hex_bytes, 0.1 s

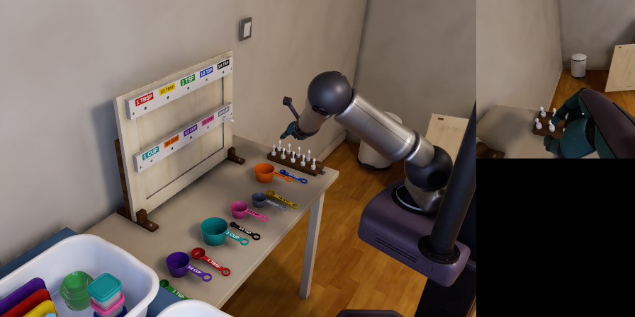R 184 726 1349, -51 74 45, 63 -3 78, 10, tips 15 29 124, 15 64 125, 7 44 74, -10 40 66, -22 39 60. Base. Camera 904, 1 52 85, 100 -1 0

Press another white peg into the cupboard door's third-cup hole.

75E8877F681371B7F4E7D800800800800800800800800800800800800800800800800800800
